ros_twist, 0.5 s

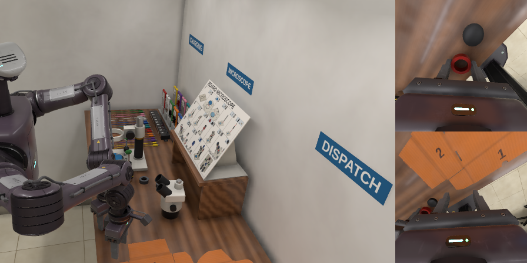R 384 -279 109, 0 0 -100, -50 -87 0, 57. L 366 -63 17, 0 0 -100, -87 -50 0, 46. Base. Camera 283 -1077 942, 33 83 -45, 94 -31 11

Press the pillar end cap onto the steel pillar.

right_twist: {linear: {x: 0.000, y: 0.000, z: 0.000}, angular: {x: 0.00, y: 0.00, z: 0.00}}
right_gripper: {position: 0.057}
left_twist: {linear: {x: 0.003, y: 0.002, z: 0.105}, angular: {x: 0.00, y: 0.00, z: 0.00}}
left_gripper: {position: 0.031}
cmd_vel: {linear: {x: 0.000, y: 0.000}, angular: {z: 0.000}}
